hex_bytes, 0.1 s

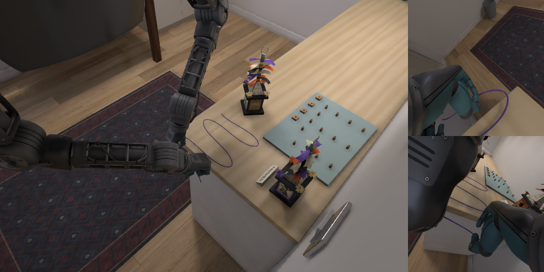R -17 799 462, 0 100 0, 88 0 47, 9, tips 18 30 106, 18 64 108, 7 44 74, -10 40 66. L -88 797 559, 31 94 16, 75 -34 57, 0, tips 17 -38 107, 19 -50 108, 7 -45 64, -10 -43 57. Base. Camera 1612, 1 79 62, 100 -1 0

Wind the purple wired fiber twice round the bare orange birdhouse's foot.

80280E806800800800E82800800800800800800800800800800800800800800800800800800FFF800800800800800800800800800800800800800800800
